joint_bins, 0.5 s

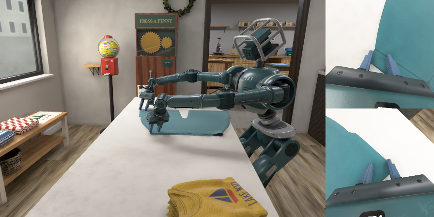R joints 90 43 -105 40 -50 61 -59, 663 -385 819, 38 39 -84, 71 -70 0, 40. L joints 88 11 -95 40 -65 66 -53, 651 44 818, 11 -46 -88, -97 -23 0, 39. Torso joints 267. Base. Camera 857 1287 1296, -19 -94 -27, -98 20 0

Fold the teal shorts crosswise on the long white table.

126 127 129 127 129 127 126 84 127 129 128 129 128 127 128 83 128 128 128 128
